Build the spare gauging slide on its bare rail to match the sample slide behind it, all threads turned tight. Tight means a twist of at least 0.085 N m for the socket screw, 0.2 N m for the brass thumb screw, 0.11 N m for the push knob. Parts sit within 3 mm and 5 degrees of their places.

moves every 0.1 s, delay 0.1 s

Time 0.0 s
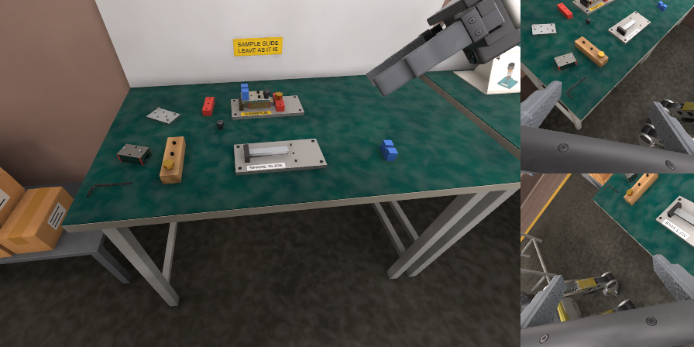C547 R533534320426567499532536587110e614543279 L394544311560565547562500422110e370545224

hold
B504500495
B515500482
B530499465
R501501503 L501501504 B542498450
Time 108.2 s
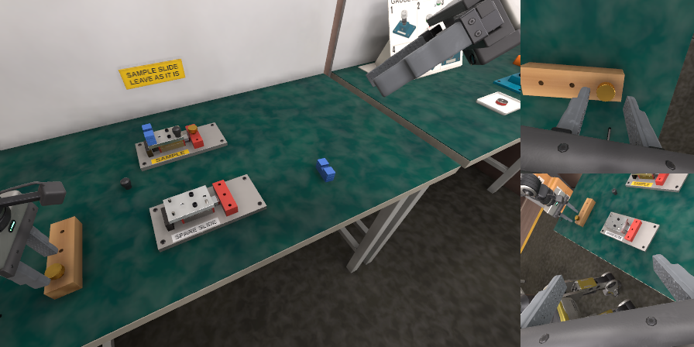C547 R533535320426567499532536587110e614543279 L412600292500600501529501404043e369528237

L499516501
L500511501
L500506500
hold
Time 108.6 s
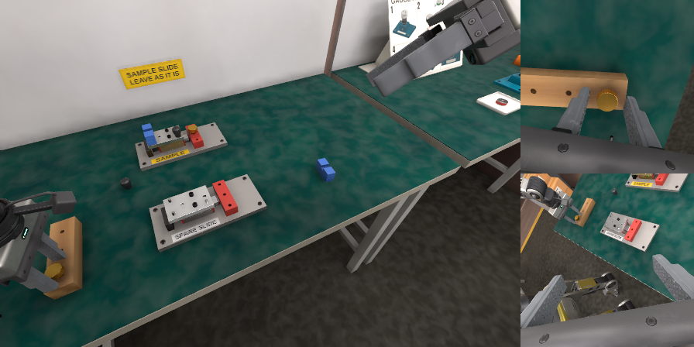C547 R533535320426567499532536587110e614543279 L411607293500600500528500404043e369528239

hold
L500500500500500500460
L500500500500500500460
L500500500500500500474
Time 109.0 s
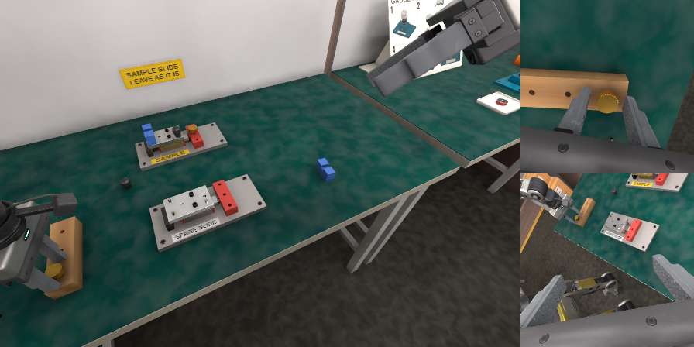C547 R533535320426567499532536587110e614543279 L411607293500600500528500404023e369528239

hold
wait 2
L500486500
L501469500500499500500
L506456504501493500500
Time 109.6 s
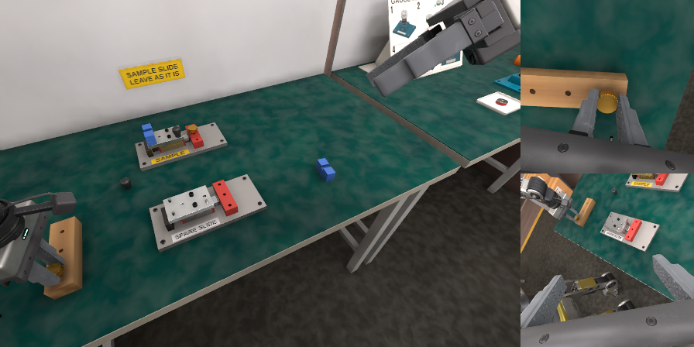C547 R533535320426567499532536587110e614543279 L411602293500600500528500404023e369528237

L513452509500484500500
L524465516499470500500
L534484522499458500500
L538495524500454500500
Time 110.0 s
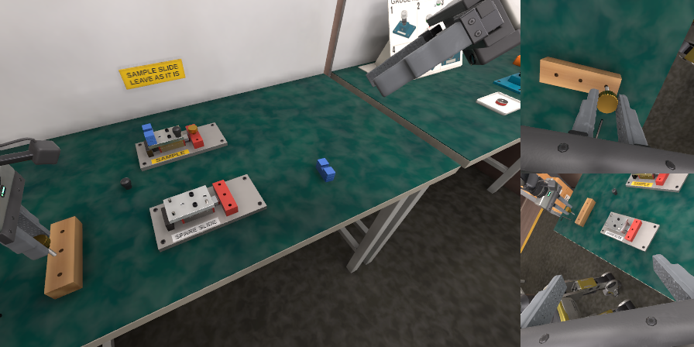C547 R533535320426567500532536587110e614543279 L419585298500600500559500419023e372522248

L539499524501453500500
L539500524501452500500e522488544
L539500524500452499500e526487542
L538499525500452499500
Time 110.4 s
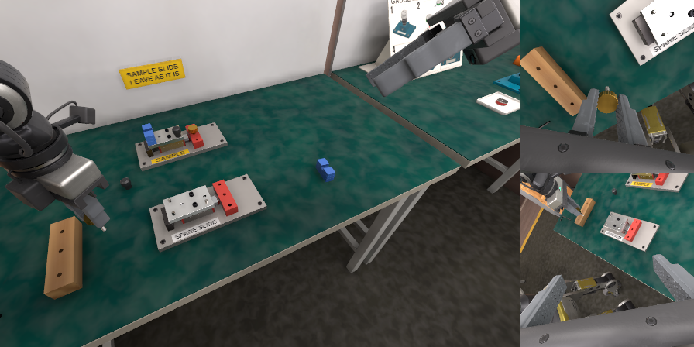C547 R533534320426567500532536587110e614542279 L437585308500600500598500479023e382516268

L537500524500452500500
L538500524501452500500
L538499525501452500500
L538500524500452500500e536495529
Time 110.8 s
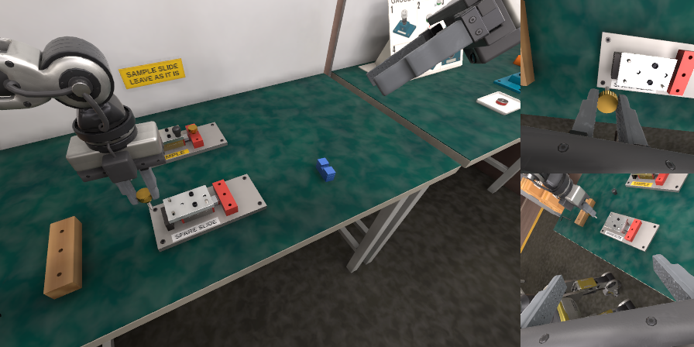C547 R533534320426567500532536587110e614543279 L452585318500600500591500542023e392515280

L538500524500452500500e538494526
L537500524501453500500
L536502523501455500500
L531511520500461500500
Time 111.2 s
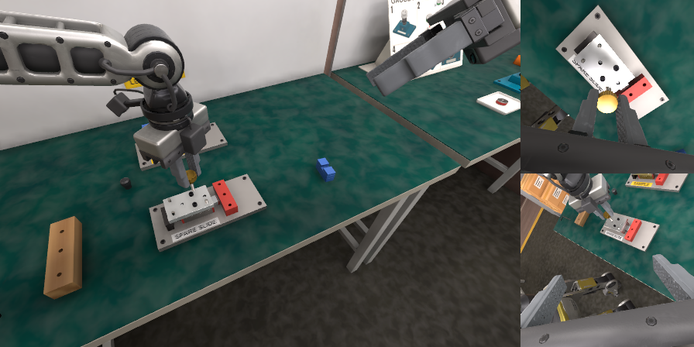C547 R533534320426567499532536587110e614543279 L469585328500600500539500592023e409513292

L524521515500469500500
L514524509501482499500
L505521503501493499500
L500513500
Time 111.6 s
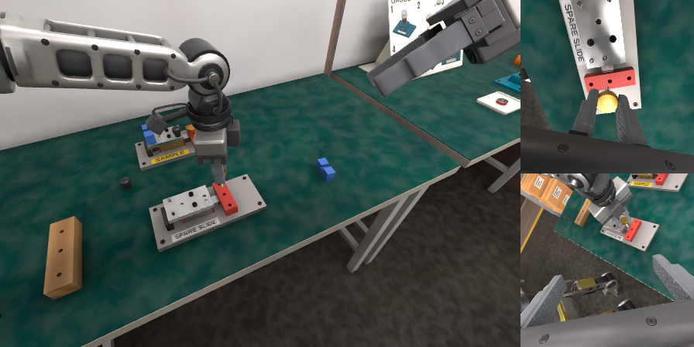C547 R533534320426567499532536587110e613543279 L480592335500600500494500600023e422517297

L500504500
hold
hold
L499504501
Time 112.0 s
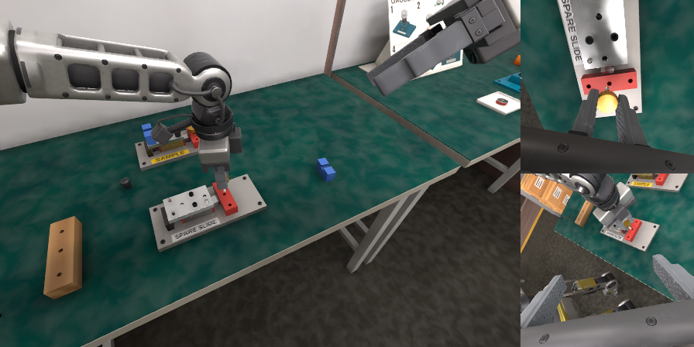C547 R533534320426567499532536587110e614543279 L480596335500600500492500600023e422519298

L498508503
L498509502
L499508501
L500509500
